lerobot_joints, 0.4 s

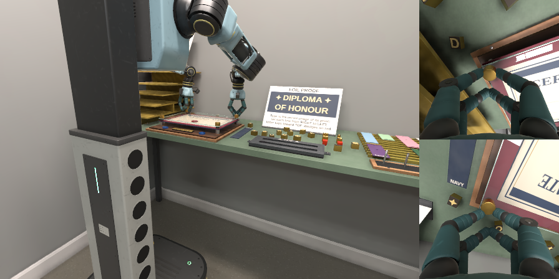R joints 59 16 -59 56 -127 84 101, 607 -134 872, 9 4 -100, -36 93 0, 10, tips 17 -14 129, 19 13 130, -19 5 127, -19 -5 127. L joints 75 24 -92 61 -102 82 -74, 569 184 870, -5 12 -99, -40 -91 -9, 15, tips 19 16 130, 19 -15 130, -19 -5 126, -19 5 126. Torso joints 750. Base. Camera -515 -559 1074, 85 45 -29, 47 -88 2
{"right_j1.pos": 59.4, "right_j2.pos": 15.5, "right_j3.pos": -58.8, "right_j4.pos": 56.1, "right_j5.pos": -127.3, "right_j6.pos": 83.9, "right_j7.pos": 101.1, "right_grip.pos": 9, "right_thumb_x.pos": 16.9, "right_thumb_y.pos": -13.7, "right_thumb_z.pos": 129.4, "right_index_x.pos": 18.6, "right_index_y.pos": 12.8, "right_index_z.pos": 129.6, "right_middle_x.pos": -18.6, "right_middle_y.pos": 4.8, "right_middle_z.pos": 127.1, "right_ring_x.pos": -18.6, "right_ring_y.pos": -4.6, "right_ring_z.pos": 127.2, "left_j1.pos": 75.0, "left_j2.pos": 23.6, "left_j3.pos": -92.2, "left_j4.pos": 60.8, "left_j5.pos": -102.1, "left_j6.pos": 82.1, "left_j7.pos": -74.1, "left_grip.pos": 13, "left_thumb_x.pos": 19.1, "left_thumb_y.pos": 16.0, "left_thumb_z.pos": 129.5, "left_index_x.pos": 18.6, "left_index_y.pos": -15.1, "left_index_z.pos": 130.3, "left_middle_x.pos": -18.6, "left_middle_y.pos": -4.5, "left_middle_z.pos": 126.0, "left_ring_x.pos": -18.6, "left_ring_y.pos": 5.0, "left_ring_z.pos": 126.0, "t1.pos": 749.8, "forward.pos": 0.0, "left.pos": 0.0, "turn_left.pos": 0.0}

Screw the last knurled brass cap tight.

{"right_j1.pos": 59.2, "right_j2.pos": 15.9, "right_j3.pos": -58.8, "right_j4.pos": 56.9, "right_j5.pos": -127.3, "right_j6.pos": 84.3, "right_j7.pos": 101.4, "right_grip.pos": 0, "right_thumb_x.pos": 18.8, "right_thumb_y.pos": 9.2, "right_thumb_z.pos": 117.6, "right_index_x.pos": 18.6, "right_index_y.pos": -20.9, "right_index_z.pos": 107.7, "right_middle_x.pos": -18.6, "right_middle_y.pos": -22.2, "right_middle_z.pos": 107.1, "right_ring_x.pos": -18.6, "right_ring_y.pos": 22.4, "right_ring_z.pos": 107.2, "left_j1.pos": 75.1, "left_j2.pos": 24.2, "left_j3.pos": -92.3, "left_j4.pos": 61.9, "left_j5.pos": -102.3, "left_j6.pos": 82.3, "left_j7.pos": -73.7, "left_grip.pos": 0, "left_thumb_x.pos": 18.1, "left_thumb_y.pos": -11.9, "left_thumb_z.pos": 115.0, "left_index_x.pos": 20.6, "left_index_y.pos": 27.0, "left_index_z.pos": 98.3, "left_middle_x.pos": -18.6, "left_middle_y.pos": 23.5, "left_middle_z.pos": 103.4, "left_ring_x.pos": -18.6, "left_ring_y.pos": -23.5, "left_ring_z.pos": 104.4, "t1.pos": 749.8, "forward.pos": -0.1, "left.pos": 0.0, "turn_left.pos": 0.0}
